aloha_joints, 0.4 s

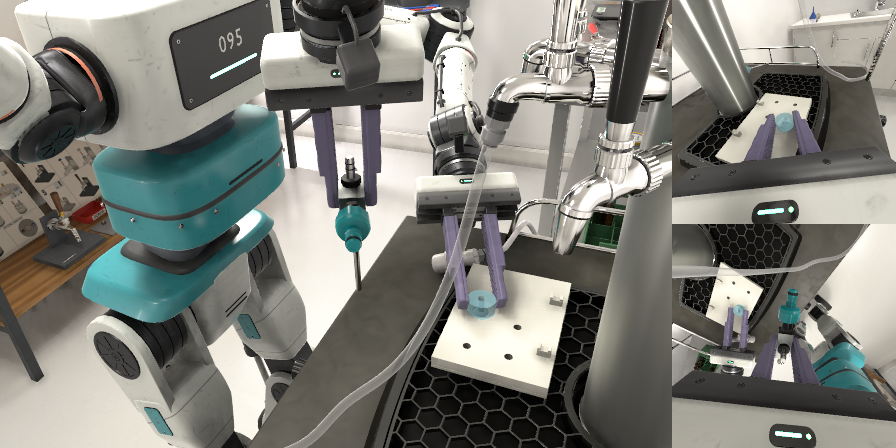R joints 141 38 -125 101 -39 80 109, 398 -149 1127, -12 21 -97, -88 -48 0, 26. L joints 71 40 -92 109 46 -18 -152, 512 -55 958, 42 -80 -42, -88 -47 1, 32. Torso joints 379. Base. Camera 652 -597 1417, -44 72 -54, 87 48 -7
[1.234, 0.695, -1.607, 1.898, 0.800, -0.321, -2.650, 0.25, 2.457, 0.667, -2.182, 1.768, -0.687, 1.397, 1.900, 0.20, 0.379, 0.000, 0.000, 0.000]

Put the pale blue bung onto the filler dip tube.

[1.186, 0.700, -1.510, 2.059, 0.677, -0.486, -2.526, 0.00, 2.458, 0.667, -2.181, 1.767, -0.686, 1.398, 1.900, 0.00, 0.379, 0.000, 0.000, 0.000]
